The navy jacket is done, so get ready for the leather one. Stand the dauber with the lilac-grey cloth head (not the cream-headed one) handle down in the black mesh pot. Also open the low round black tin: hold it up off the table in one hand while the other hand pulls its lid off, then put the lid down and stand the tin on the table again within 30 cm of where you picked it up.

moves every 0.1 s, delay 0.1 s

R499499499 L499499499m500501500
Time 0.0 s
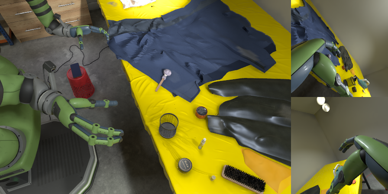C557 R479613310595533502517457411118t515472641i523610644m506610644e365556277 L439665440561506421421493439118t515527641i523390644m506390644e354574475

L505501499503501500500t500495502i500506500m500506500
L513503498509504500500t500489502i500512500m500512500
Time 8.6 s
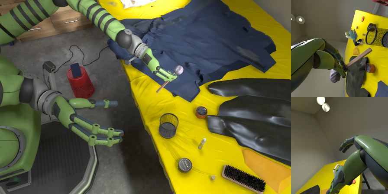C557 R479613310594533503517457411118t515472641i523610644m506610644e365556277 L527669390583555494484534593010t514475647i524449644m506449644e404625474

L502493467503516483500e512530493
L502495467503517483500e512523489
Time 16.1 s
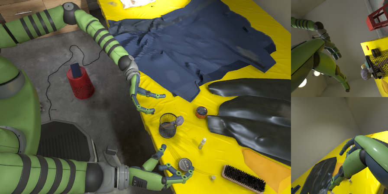C557 R520651296573538557567474431061t515487645i515592644m506533581e402567270 L510677361585506447551517584084t515509643i523410644m507410644e409648473

R519564483506478504500t500501499
R515565484506478504500
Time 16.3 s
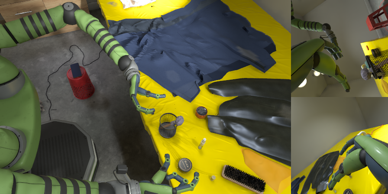C557 R525665293561537570579480442060t515489644i515593644m506534581e412575265 L510677361585506447551517584084t515509643i523410644m507410644e408648473

R513565485506478504500
R513565487506479505500
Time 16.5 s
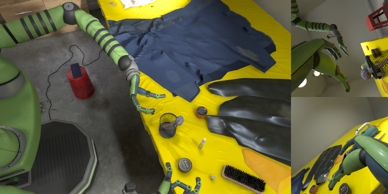C557 R527674291553536577585483450060t515489643i515594644m506534581e420584259 L510677361585506447551517584084t515509643i523410644m507410644e408648473

R513564490505479505500
R513562495505479504500
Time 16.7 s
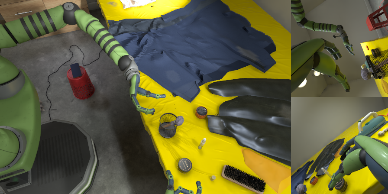C557 R529685289541535584591487461060t515488643i515594644m506534581e427595254 L510677361585506447551517584084t515509643i523410644m507410644e408648473

R513558501505480504500
R514554506505481504500
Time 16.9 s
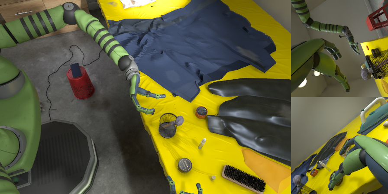C557 R531699288526532591597491476060t515488643i515594644m506534581e434608252 L510677361585506447551517584084t515509643i523410644m507410644e408648473

R512546510504483504500
R510536511503486503500
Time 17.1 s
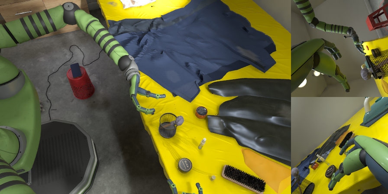C557 R533708289514530594599494487060t515488643i515594644m506534581e440620251 L510677361585506447551517584084t515509643i523410644m507410644e408648473

R506523509502491502500
R503511505
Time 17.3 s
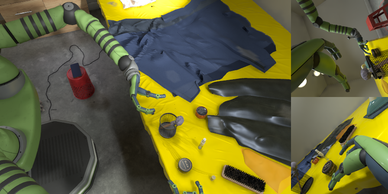C557 R534715291505528596600496495060t515488643i515594644m506534581e444631253 L510677361585506447551517584084t515509643i523410644m507410644e408648473

hold
hold
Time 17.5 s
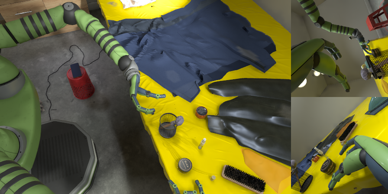C557 R535716291503528596600497498060t515488643i515594644m506534581e446635254 L510677361585506447551517584084t515509643i523410644m507410644e408648473

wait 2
R499498501
R499497501
hold
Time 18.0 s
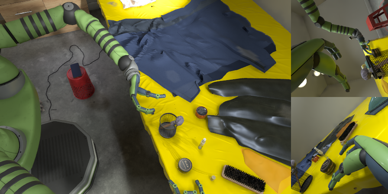C557 R535716291503528596600497497060t515488643i515594644m506534581e446635254 L510677361585506447551517584084t515509643i523410644m507410644e408648473

R499497501
hold
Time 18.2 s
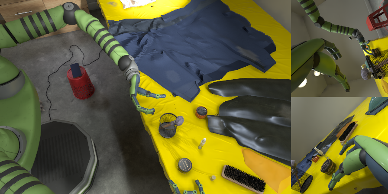C557 R535716292503528596600497497060t515488643i515594644m506534581e446635254 L510677361585506447551517584084t515509643i523410644m507410644e408648473

hold
R499501511t500501500i500499500
R500504522t500508502i500491500m500500498
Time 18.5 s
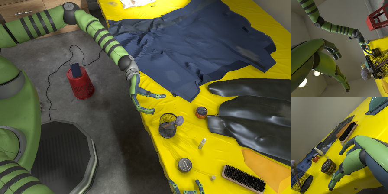C557 R535716292503528596600497497060t515488643i515594644m506534581e446635254 L510677361585506447551517584084t515509643i523410644m507410644e408648473

R500506530t500502500i500498500m500500499
R500506529t500503501i500496500
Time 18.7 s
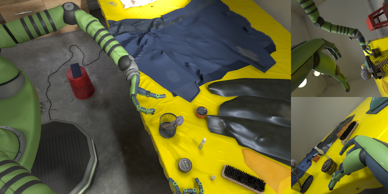C557 R535716293503528596600497497060t515489643i515593644m506534581e446635255 L510677361585506447551517584084t515509643i523410644m507410644e408648473

R499504527t500515503i501484498m500500498
R500502525t500500499i500499500m500500501
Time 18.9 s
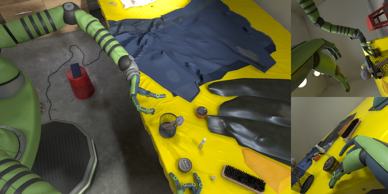C557 R535718300503528596600497497055t515492644i515589644m506534580e447635257 L510677361585506447551517584084t515509643i523410644m507410644e408648473

R499502523t500502500i500497500m500500501
R499501521t500493498i500510501
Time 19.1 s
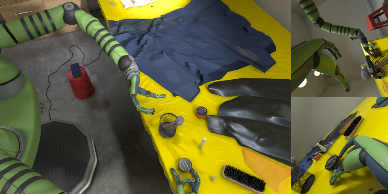C557 R536719304503528596600497497041t515500646i516579643m506534579e448635258 L510677361585506447551517584084t515509643i523410644m507410644e408648473

R499500514i500505500
hold
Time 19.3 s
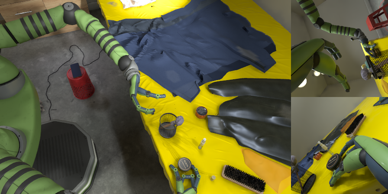C557 R536719308503527596600497497048t515496644i515584644m506534581e449635259 L510677361585506447551517584084t515509643i523410644m507410644e408648473

R499499502
Rt500502500i500497500
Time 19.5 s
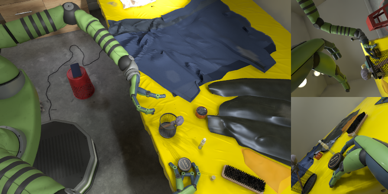C557 R536720310503528596600497497052t515494644i515588644m506534581e449634260 L510677361585506447551517584084t515509643i523410644m507410644e408648473

Rt500504501i500495500
Rt500505501
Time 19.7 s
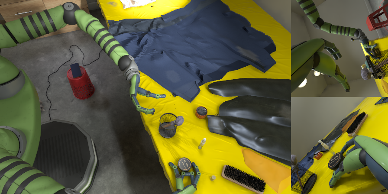C557 R536720310503528596600497497051t515495644i515587644m506534581e449634260 L510677361585506447551517584084t515509643i523410644m507410644e408648473

Rt500505501i500495500
Rt500504501i500495500
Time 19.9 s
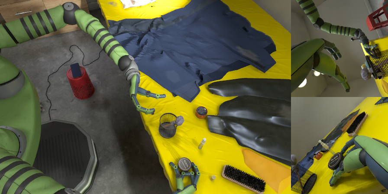C557 R536720310503528596600497497047t515497644i516584644m506534581e449634260 L510677361585506447551517584084t515509643i523410644m507410644e408648473

Rt500504501i500495500
Rt499504501i499495500
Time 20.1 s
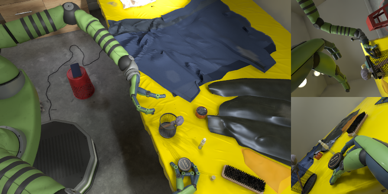C557 R536720310503528596600497497043t516500645i516581644m506534581e449634260 L510677361585506447551517584084t515509643i523410644m507410644e408648473

Rt499504500i499500500
Rt500506501i500493499
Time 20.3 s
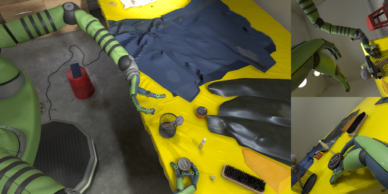C557 R536720310503528596600497497041t515501645i515580644m506534581e449634260 L510677361585506447551517584084t515509643i523410644m507410644e408648473

Rt501521503i502478495m500500496
Rt501536503i503464489
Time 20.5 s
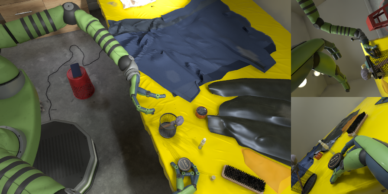C557 R536720310503528596600497497040t515502645i515580644m506534581e449634260 L510677361585506447551517584084t515509643i523410644m507410644e408648473

Rt501539502i503462487m500500496
Rt501538500i503459486m500500496
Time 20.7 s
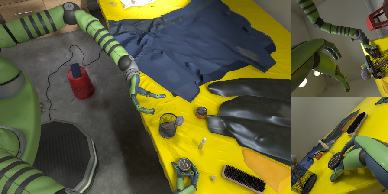C557 R536720310503528596600497497034t516507647i516578644m506534578e449634260 L510677361585506447551517584084t515509643i523410644m507410644e408648473

Ri503458485m500500496
Ri503459485m501500496
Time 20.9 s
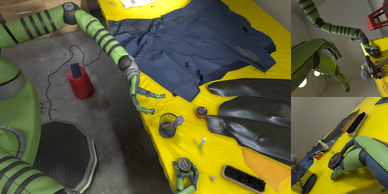C557 R536720310503528596600497497030t515512649i516578644m506535576e449634260 L510677361585506447551517584084t515509643i523410644m507410644e408648473

Ri502459485m501500496
hold
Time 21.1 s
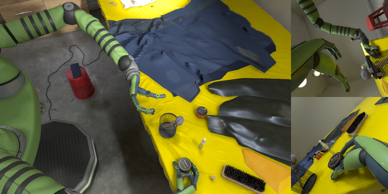C557 R536720310503528596600497497030t515511648i517579644m507535574e449634260 L510677361585506447551517584084t515509643i523410644m507410644e408648473

Rm500500496
R499497500 L499498500499500501500
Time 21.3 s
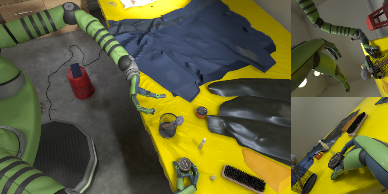C557 R536719310503528596600497497030t515511648i515579644m507535573e449634260 L510677361585506447551517584084t515509643i523410644m507410644e408648473

R499491501500499499500i503459486m500500496 L501496496498499505500e502502497
R499482501499497499500 L504494491496497509500
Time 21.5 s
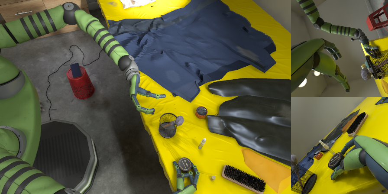C557 R536719310503528596600497497031t515511648i515579644m507535571e449634260 L510677361585506447551518584084t515509643i523410644m507410644e408648473

R500472503498494499500m500501496 L506491486495495514500
R500466503496492499500 L508489483493494518500
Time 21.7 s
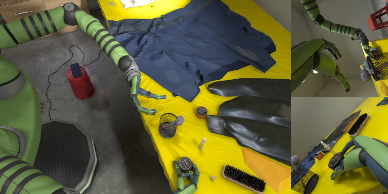C557 R536716310502528596600496499030t515512648i514579644m507535569e449633260 L511676359585511448548523584084t515509643i523410644m507410644e409649472

R500466505495490498500 L508489481493493520500
R499468507494488498500 L509489481493493520500
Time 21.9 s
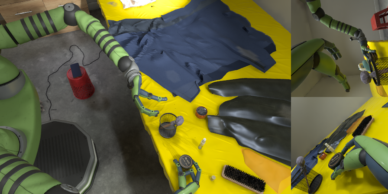C557 R536711310497530595600496505031t515512648i514579644m507536567e448629261 L513675356585519451542532585084t515509643i523410644m507410644e410648470

R499474507494486498500 L509489481493493520500
R500478508494486498500 L510488481493493520500
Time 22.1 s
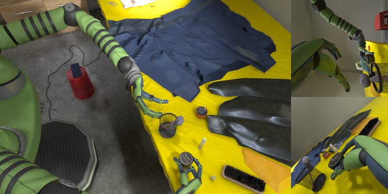C557 R535706311490534594599495512031t515512648i514579644m507536567e448625263 L515674353584527454534540585084t515509643i523410644m507409644e412647468

R499482508494486498500t500532499 L510488481492492520500
R499483509494486498500 L510488481492493520500
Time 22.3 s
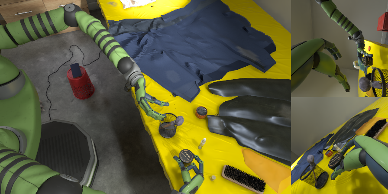C557 R535703312483537591598494521031t515512648i514579644m507536567e449624265 L517673350582536456525547585084t515509643i523410644m507409644e413645465

R499484509494486498500 L510489481493493520500
R499485508494486498500 L511488482493493520500
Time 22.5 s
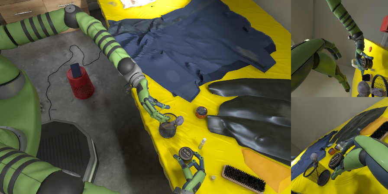C557 R534700314476541588595494529030t514513649i514579644m507536567e450624268 L518671346579544458515554583084t515509643i523410644m507409644e415645461

R499485508494486497500 L510489482493493520500
R499485509494486497500 L511491482493493520500
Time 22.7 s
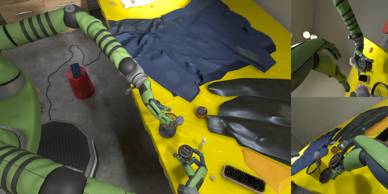C557 R534698315469544584593494538030t514513649i514579644m507536567e451624270 L520670343575552459504558581084t515509643i523410644m507409644e416641457

R499485509494486498500 L511493482493493520500
R498485509494486498500 L511495481493493520500
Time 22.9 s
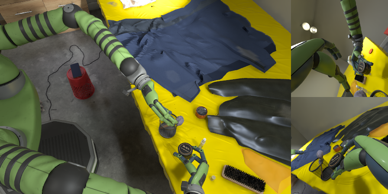C557 R534696316463548579589494545030t514513649i514579644m507536567e452625273 L522669340570559460493561579084t515509643i523410644m507409644e418638453

R498486508494487498500 L511497482493492520500
R498487508495489498500 L511498482493492520500
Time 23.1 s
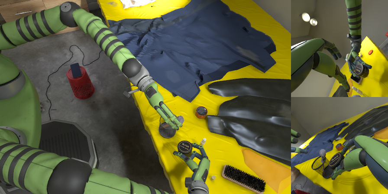C557 R534694317458551575586495551030t514513649i514579644m507536567e454626275 L524669337565565460485563576084t515509643i523410644m507409644e419632446

R498490506496491499500 L512501483493492520500
R499492504497494499500 L512502483493493520500
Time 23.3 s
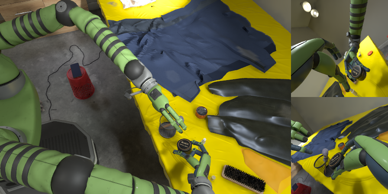C557 R533692318453554570582496557030t514513649i514579644m507536567e455627278 L525670334558571460473563573084t515509643i523410644m507409644e419625438

R499495503 L512504484493493519500
L511504484493493518500
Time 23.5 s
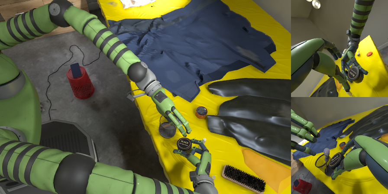C557 R533691318450556567579497561030t514513649i514579644m507536567e455628279 L528671330549577458460562568084t515509643i523410644m507409644e418617427

R498498501500499500500 L509504487494494515500
L506503490496495511500
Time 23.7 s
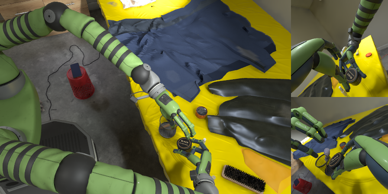C557 R533691319450556566579497562030t514513649i514579644m507536567e455628280 L529672328544579457453561564084t515509643i523410644m507409644e418615417

L502502495498497507500
R499499501 L500500498
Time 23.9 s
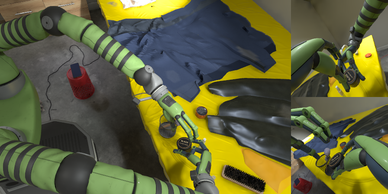C557 R533691319450556566578497562030t514513649i514579644m507536567e456628280 L531673325538582456446558561084t515509643i523410644m507409644e417614411

hold
hold
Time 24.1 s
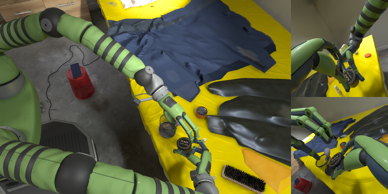C557 R533691319450556566578497562030t514513649i514579644m507536567e456628280 L531673325537582456444557560084t515509643i523410644m507409644e417614408

hold
Rt500530498
hold
R498498501
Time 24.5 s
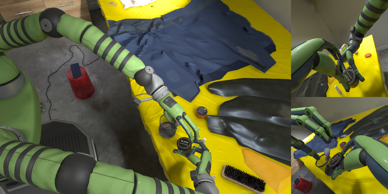C557 R533691319450556566578497562030t514512649i514579644m507536567e456628280 L531673325537582456444557560084t515509643i523410644m507409644e417614408

L497499502
hold
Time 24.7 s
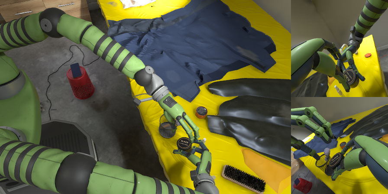C557 R533691319450556566578497562032t513511648i514579644m507536567e456628280 L531673325537582456444557560084t515509643i523410644m507409644e417614408

hold
hold
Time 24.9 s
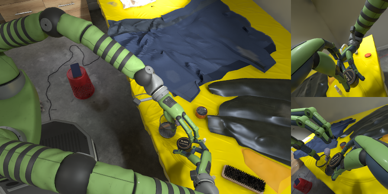C557 R533691319450556566578497562032t513511647i514579644m507537567e456628280 L531673325537582456444557560084t515509643i523410644m507409644e417614408

hold
L500508499499500500500
L502518497498501500500t500499500i500502500m500502500
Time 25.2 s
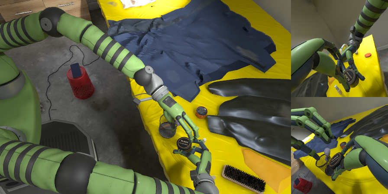C557 R533691319450556566578497562032t513511647i514579644m507537567e456628280 L531673325537582456444557560084t515509643i523410644m507409644e417614409

L503526496497501500500t500498501
L503525495497501500500t500490503i499508499m499505499
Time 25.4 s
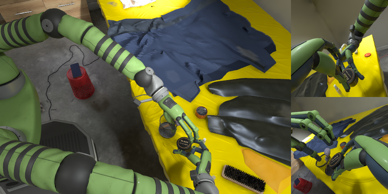C557 R533691319450556566578497562032t513511647i514579644m507537567e456628280 L531676324537582456444557560084t515509643i523410644m507410644e418617408

L502522495t500499500i500501500m500501500
L502519495t500493502i500505500m500503500
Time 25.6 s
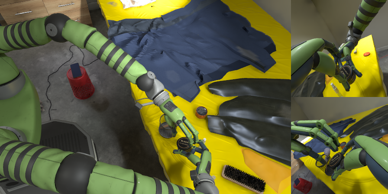C557 R533691319450556566578497562032t513511647i514579644m507537567e456628280 L532680324536581454444558559081t515507644i523411644m507411644e420621408

L502518495t500504498i500497500m500498500
Rt501531500i504459487 L502514496
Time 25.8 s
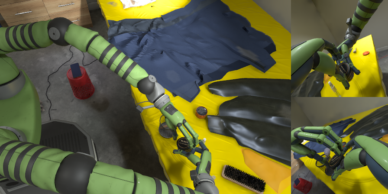C557 R533691319450556566578497562032t513511647i514579644m507537567e456628280 L532685322536581453444559559075t515504645i523414644m506413644e420624407

L500510498i500496500
hold
